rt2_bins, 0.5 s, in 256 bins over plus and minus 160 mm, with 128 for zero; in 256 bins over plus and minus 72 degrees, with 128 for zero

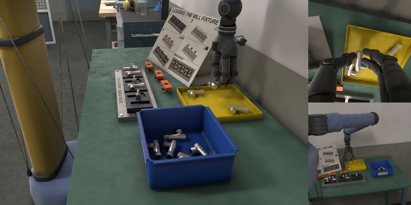R 759 -363 71, 1 0 -100, 27 -96 0, 13, tips 0 -19 176, 15 17 178, -15 16 178. Base. Camera 486 -1255 456, 2 88 -47, 100 -2 0

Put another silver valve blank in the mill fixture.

0 43 93 156 130 123 123 255 128 128 128 128 128 128 128 128 128 128 128 128
